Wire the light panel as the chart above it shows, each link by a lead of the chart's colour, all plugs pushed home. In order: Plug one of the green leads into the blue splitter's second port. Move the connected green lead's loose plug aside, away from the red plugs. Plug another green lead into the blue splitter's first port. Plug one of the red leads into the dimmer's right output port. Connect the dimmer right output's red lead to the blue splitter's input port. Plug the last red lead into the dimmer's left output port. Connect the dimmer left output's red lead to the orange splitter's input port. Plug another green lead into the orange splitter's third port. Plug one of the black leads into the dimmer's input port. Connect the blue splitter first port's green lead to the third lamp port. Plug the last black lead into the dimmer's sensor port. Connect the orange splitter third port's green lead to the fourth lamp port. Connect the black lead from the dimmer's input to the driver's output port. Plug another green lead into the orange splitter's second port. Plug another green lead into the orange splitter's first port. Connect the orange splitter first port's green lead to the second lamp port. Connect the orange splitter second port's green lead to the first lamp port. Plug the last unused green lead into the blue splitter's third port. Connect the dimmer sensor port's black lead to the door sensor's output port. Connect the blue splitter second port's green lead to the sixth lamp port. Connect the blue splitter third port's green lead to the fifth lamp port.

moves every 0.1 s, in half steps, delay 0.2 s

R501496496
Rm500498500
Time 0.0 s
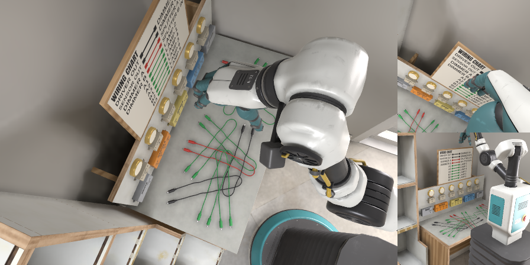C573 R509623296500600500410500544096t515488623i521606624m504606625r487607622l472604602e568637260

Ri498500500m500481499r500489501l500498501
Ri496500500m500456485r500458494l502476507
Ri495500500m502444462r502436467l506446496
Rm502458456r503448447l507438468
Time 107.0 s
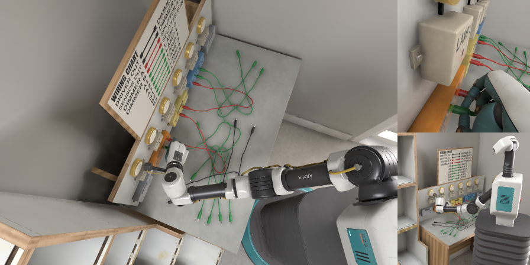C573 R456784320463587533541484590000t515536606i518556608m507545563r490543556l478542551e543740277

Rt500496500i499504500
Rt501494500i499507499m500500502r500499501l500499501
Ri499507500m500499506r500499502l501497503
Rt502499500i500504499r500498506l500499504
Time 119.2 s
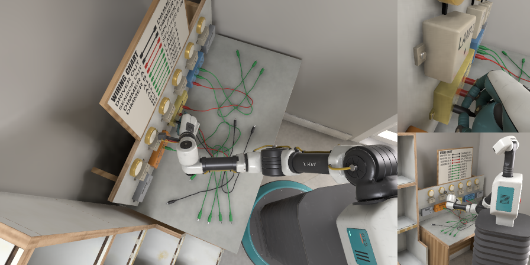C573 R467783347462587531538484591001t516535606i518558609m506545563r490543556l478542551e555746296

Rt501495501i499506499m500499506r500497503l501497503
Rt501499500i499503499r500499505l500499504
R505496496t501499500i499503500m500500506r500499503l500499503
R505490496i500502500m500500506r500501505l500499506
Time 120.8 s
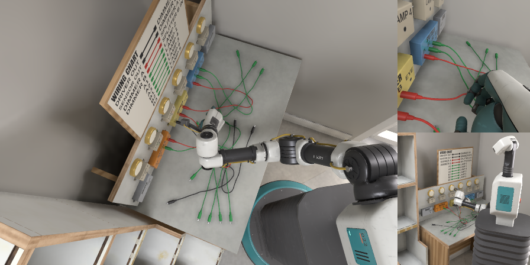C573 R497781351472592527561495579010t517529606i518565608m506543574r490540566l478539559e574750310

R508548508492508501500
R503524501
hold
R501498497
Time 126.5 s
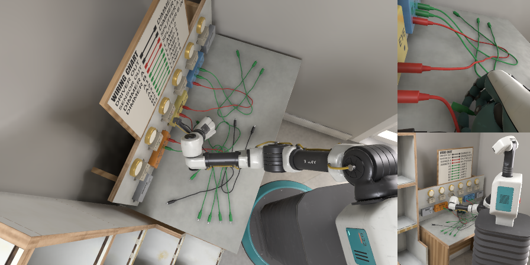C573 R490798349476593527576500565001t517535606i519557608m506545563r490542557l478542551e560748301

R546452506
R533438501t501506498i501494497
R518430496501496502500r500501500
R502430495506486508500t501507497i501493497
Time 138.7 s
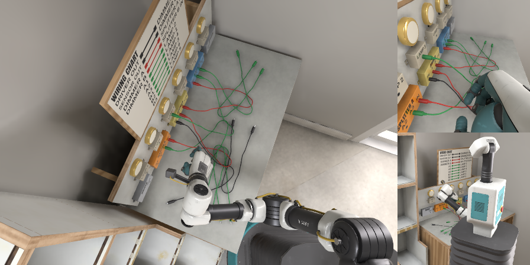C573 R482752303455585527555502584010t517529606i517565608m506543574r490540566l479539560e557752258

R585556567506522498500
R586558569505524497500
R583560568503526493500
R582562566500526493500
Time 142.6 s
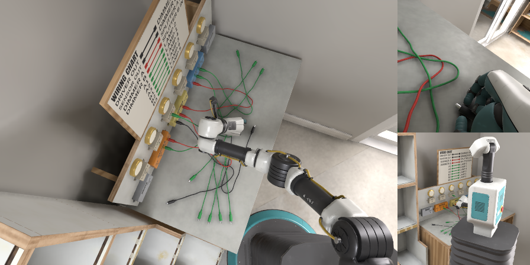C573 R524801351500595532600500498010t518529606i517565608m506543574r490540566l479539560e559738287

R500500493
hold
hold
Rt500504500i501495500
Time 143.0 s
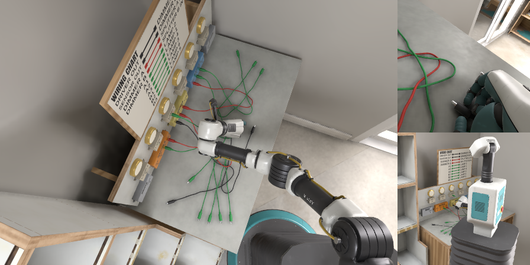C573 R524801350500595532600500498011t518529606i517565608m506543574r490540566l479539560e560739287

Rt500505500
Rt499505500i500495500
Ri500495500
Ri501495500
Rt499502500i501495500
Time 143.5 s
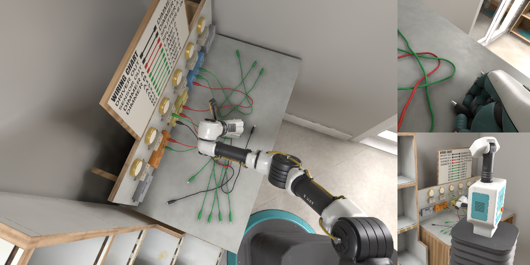C573 R524801350500595532600500498004t518532607i518559608m506543574r490540566l479539560e560739287

Rt499501499i500498499
Rt500506497i501494497m500500498r500500498l500500498
Rt500510495i501491494m500500497r500500497
Ri502490495m500500497l501500497
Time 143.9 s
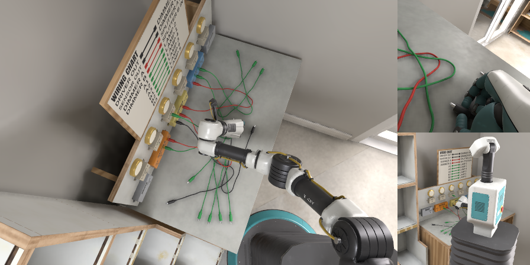C573 R524801350500595532600500498002t518533606i519557608m506543574r490540566l479539559e560739287

Rm500500497r500500497
Ri501492496m500500497r500500497l501500498
Rt500510496i501491495m500500497r500500497l500500498
Rm500500497r500500497l500500498
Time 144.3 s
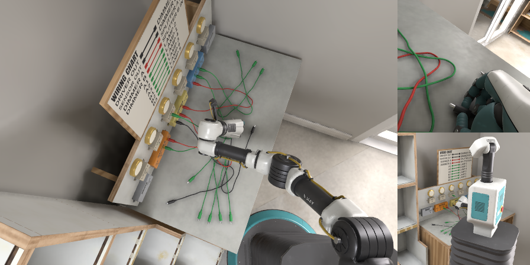C573 R524802350500595532600500498000t518534606i519555608m506544570r490540562l479539556e560739287

Rm500500497r500500497l500500498
Rt501510495m500500497l500501498
R502496499t501511494i502490494m500500497r500501498l500501498
R502490499i502489494l500501498
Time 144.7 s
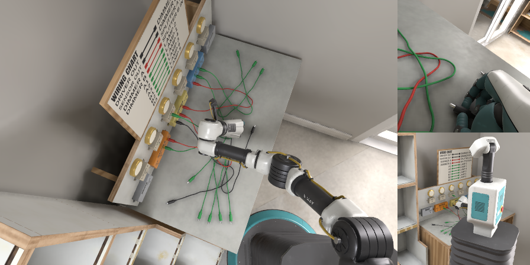C573 R524801350500595532600500498000t518534606i519555608m507544566r490540559l479540553e560739287

R502480499m500501498r500501498
R502470496t500508497i501492496l500501499
R499460498501496502500t500505498i497495497r499501499l500501499
R492450503502486503500t501505498
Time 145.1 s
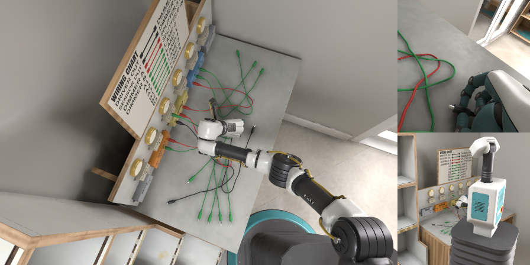C573 R524799350500595532600500498000t517535606i523555608m507544563r491541557l479541552e561738288

R479438511502472506500i500494497r499502499
R465434520500460512500
R454438524500452514500
R444446528497446518500
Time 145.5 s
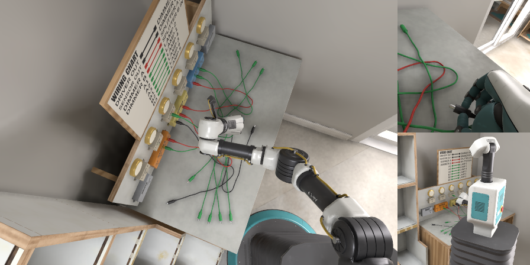C573 R520789352492594532599504513001t517534606i519556608m507545563r490542556l478542551e568736292

R441456530497442518500
R438464532497442518500t501506497
R438472532496442517500t501507497i501492496
R435478532495442518500t502508496i502491495
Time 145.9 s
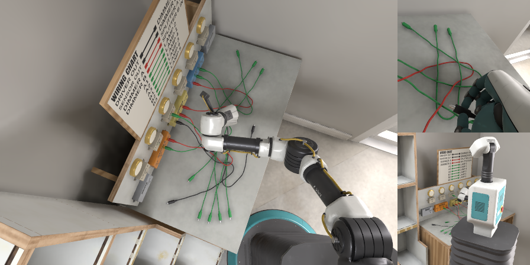C573 R508781357471593524587515547001t517534606i519556608m507545563r490543556l478542551e573730299

R435486532495442518500t502510495i502490494
R438496532494444520500t502511495i502490494
R443506529494448520500t502512494i502489493
R452514528494454520500
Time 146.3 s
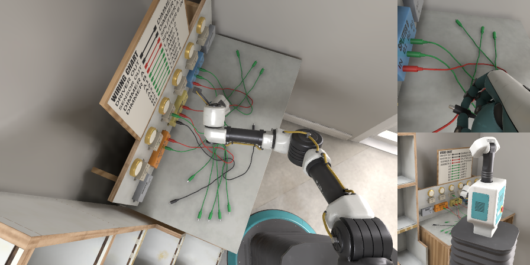C573 R496779363455589507562525574001t517534606i519555608m507545563r490543556l478542551e574726303

R465524520495464518500
R479528511494476513500
R488526500496486509500
hold
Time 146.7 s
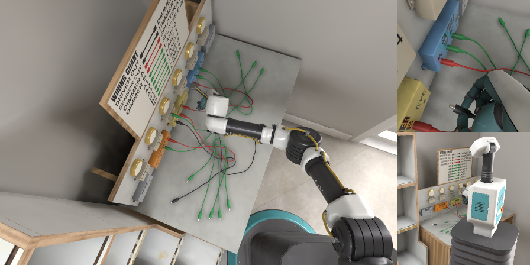C573 R488783367446584491539534585000t517534606i519555608m507545563r490543556l478542551e572725303

Rt502508496i502492495
R502498499500500500500t501505498i501494497
hold
hold
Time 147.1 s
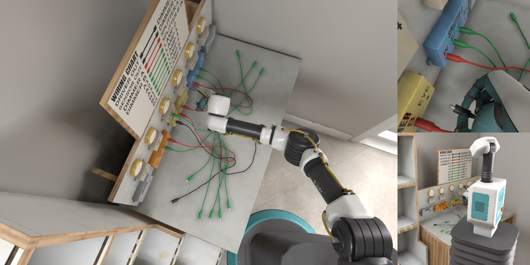C573 R487785367445582489536536586001t517534606i519555608m507545563r490543556l478542551e572726303

R501496497
hold
hold
hold
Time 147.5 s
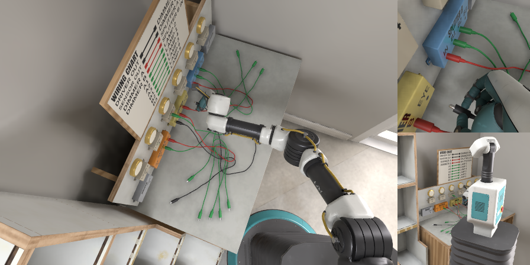C573 R487785367445582489536536586001t517534607i519555608m507545563r490543556l478542551e571726303

hold
hold
hold
R488496503501498502500
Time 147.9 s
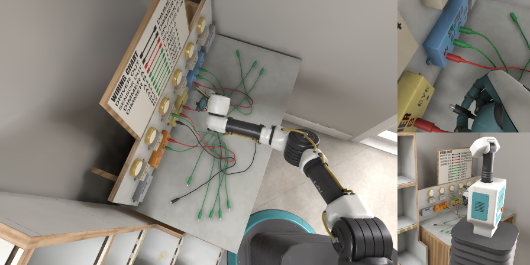C573 R487785367445582489536536586001t517534607i519555608m507545563r490543556l478542551e571726303

R477496508501496502500
R465494513502496503500
R467494511502496503500
R472494508
R482496505
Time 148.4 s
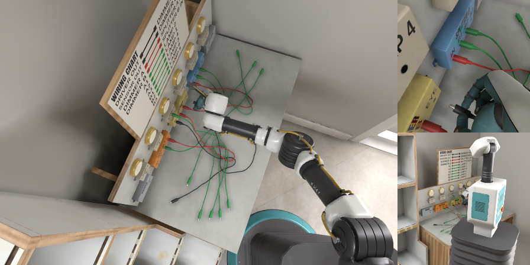C573 R482785369444582488534536587001t517534607i519555608m507545563r490543556l478542551e563727300

R488496503
R491494501
R494488502
R497482502
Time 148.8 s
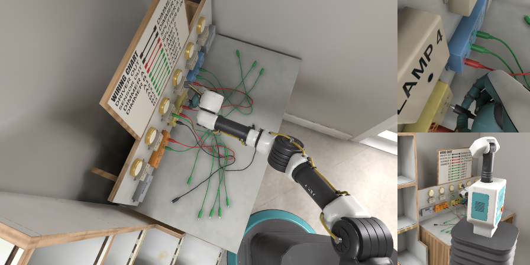C573 R478785370443581488532536587001t517534607i519555608m507545563r490543556l478542551e558727298

R498482501t500507496i501493496
Rt501508496i502492495
Rt501509495i502491494
Rt501510495i502490494
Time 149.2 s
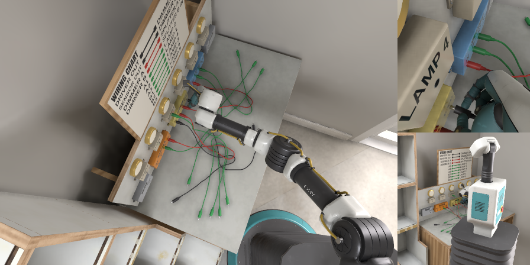C573 R478784371443581488533536587001t517534606i518556609m507545563r490543556l478542551e557726298

R498492497t502511495i502488493
R496492498500502500500t503517491i504483489
R492490498500504500500t504521486i505479484
R487488499499506498500t504522486
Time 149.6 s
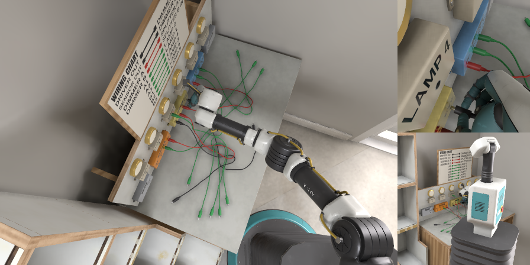C573 R478784371443582488533536587001t516535606i519556609m507545563r490543556l478542551e557726298

R486490500501506497500i505478483
R482490502
R481490500
R482490502501500502500
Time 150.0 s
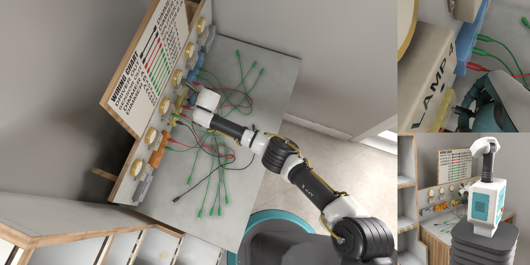C573 R477784371445583489537536586000t515535606i518556609m507545563r490543556l478542551e552725296

R484490501
R484490501
hold
hold
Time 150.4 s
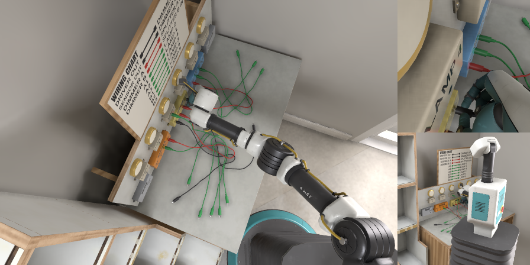C573 R476784372445583490538536586000t515535606i518556609m507545563r490543556l478542551e549724296

hold
R493490497t503511494i503487492
R497490495t500501500i500499500
Rt500498500i500502500
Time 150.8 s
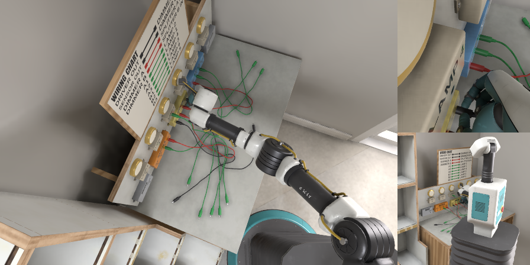C573 R476784372445583490537536586000t515535606i518556609m507545563r490543556l478542551e549724295

Rt500495500i500504500
Rt501493500i499508499m500499503r500499502l500499501
Rt502496500i499507498m500500506r501497503l501497503
R504494495t502500500i499504498m500500506r500498506l501498505
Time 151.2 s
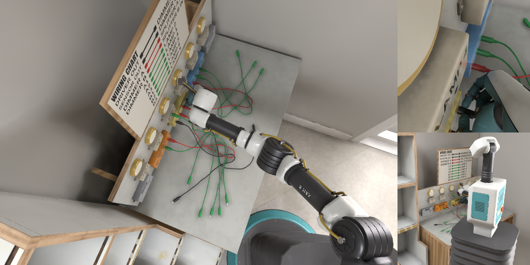C573 R475783371444582490537536586006t515531606i518561609m507544563r490542556l478542551e550725296

R505494497t502500500i500502499m500500506r500499504
R509490499m500499505l500500502
R510482501i500500501m500499504r500500502l500500502
R517472501i500499500m500500503r500500502
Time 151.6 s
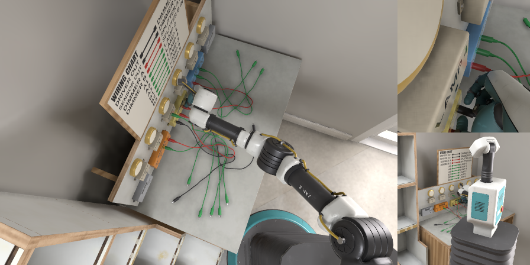C573 R475783371444582490537536586010t517530606i518566607m507543572r490540561l478539556e551725296

R522466498r500500502
R531460482495492496500r500500502l500500502
R540456463490482488500r500500502
R552456436483470473500r500500502
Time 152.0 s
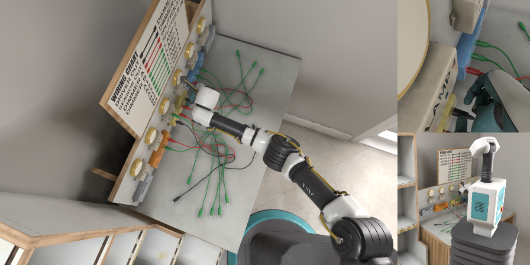C573 R479778371445583489536536586010t517530606i518565608m507544574r490540564l478539558e559724300

R561462417480460458500l501500501
R565466409481452451500r500500501
R564468407480446446500
R561472409478442447500
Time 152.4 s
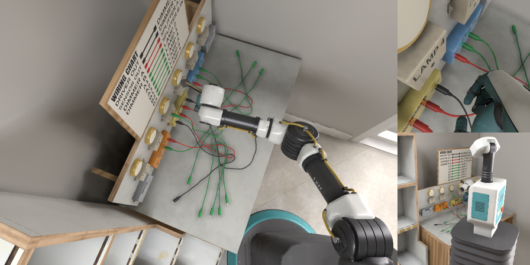C573 R490772357469590470525538589010t517529606i518565608m507544574r490540566l479539559e571718308

R555478404480438449500
R547484395480436453500
R535490383480434461500
R513496371486432474500
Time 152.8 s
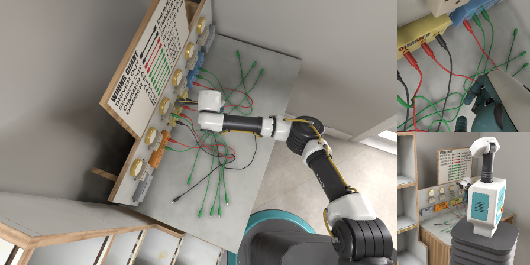C573 R501768340512589456504544590010t517529606i518565608m507544574r490540566l479539559e572716309

R491504366493430493500
R469518368501434516500
R455530380504440536500
R446542399507450552500
